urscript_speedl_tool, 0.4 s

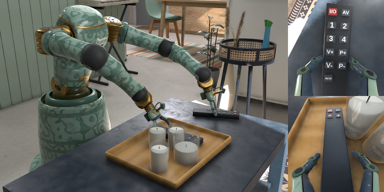R 77 533 1072, 58 71 -40, -57 0 -82, 58, tips 0 -34 96, 0 34 97. L 295 539 1260, 34 94 -8, -22 0 -97, 39, tips 0 25 96, 0 -25 96. Camera 1012, 0 35 94, 100 1 0

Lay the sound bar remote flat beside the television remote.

speedl(in_tool([-0.001, -0.001, 0.001, 0.00, 0.00, 0.00]), a=5) # right
rq_move(111) # right
set_thumb([0.000, 0.015, 0.000]) # right
set_index([0.000, -0.012, -0.001]) # right
speedl(in_tool([0.000, 0.000, 0.000, 0.00, 0.00, 0.00]), a=5) # left
rq_move(180) # left
set_thumb([0.000, 0.000, 0.000]) # left
set_index([0.000, 0.000, 0.000]) # left
